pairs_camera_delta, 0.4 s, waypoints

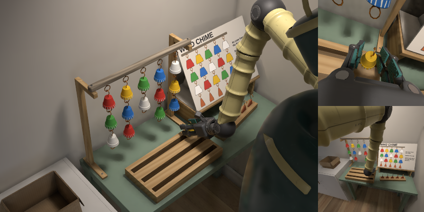R 130 92 1914, -55 4 83, 74 -44 51, 44. Camera 1403, 1 -75 -66

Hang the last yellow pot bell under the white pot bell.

position x=-17 y=-49 z=-51 grip=-8
